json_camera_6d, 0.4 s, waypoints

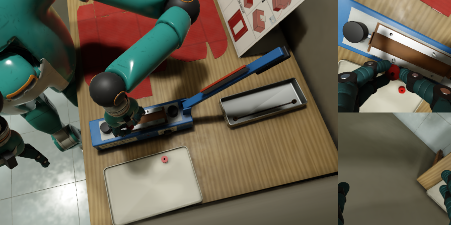R -335 147 545, -19 70 69, 54 -51 67, 126, tips 0 -75 146, 12 74 147, -12 74 147. L -112 36 741, 5 35 93, 81 -56 16, 10, tips 0 14 145, 12 -13 146, -12 -14 146. Base. Camera 829, -5 -34 -94
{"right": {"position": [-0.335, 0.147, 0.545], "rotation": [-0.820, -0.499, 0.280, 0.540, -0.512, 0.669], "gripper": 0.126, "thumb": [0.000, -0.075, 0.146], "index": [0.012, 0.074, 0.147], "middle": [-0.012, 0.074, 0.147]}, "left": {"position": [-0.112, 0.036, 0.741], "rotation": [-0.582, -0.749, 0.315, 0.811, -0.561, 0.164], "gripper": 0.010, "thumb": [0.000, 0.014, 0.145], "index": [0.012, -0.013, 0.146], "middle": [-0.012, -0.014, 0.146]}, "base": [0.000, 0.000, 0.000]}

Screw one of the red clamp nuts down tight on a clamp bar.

{"right": {"position": [-0.335, 0.147, 0.545], "rotation": [-0.820, -0.499, 0.280, 0.540, -0.511, 0.669], "gripper": 0.126, "thumb": [0.000, -0.075, 0.146], "index": [0.012, 0.074, 0.147], "middle": [-0.012, 0.074, 0.147]}, "left": {"position": [-0.112, 0.034, 0.744], "rotation": [-0.582, -0.750, 0.313, 0.811, -0.561, 0.164], "gripper": 0.000, "thumb": [0.000, 0.001, 0.139], "index": [0.012, -0.002, 0.142], "middle": [-0.012, -0.004, 0.143]}, "base": [0.000, 0.000, 0.000]}
